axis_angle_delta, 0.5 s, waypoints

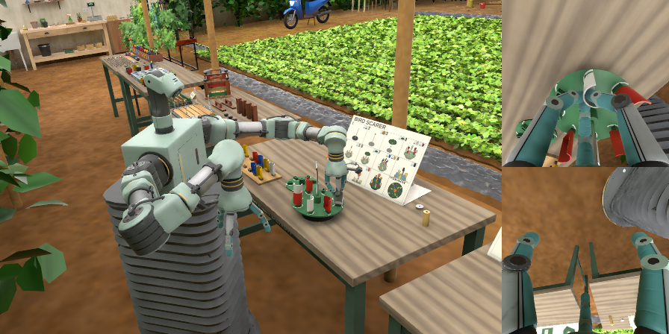R 367 -291 277, 1 0 -100, -1 100 0, 142, tips 0 -82 147, 71 41 147, -71 41 147. L 569 294 103, 2 1 -100, 27 -96 0, 0, tips 0 8 146, 2 -4 145, -4 -4 144. Base. Camera 744 -1220 942, -30 86 -42, 95 29 -9

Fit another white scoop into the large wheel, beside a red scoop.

right position: 0.1 0.1 0.0; rotation: 0.15 0.78 -0.61 0.9
left position: 0.0 0.1 0.4; rotation: 0.42 0.90 0.06 0.4; thumb: 0.0 0.1 0.0; index: 0.0 0.0 0.0; middle: 0.0 -0.1 0.0
base: 0.0 0.0 0.0
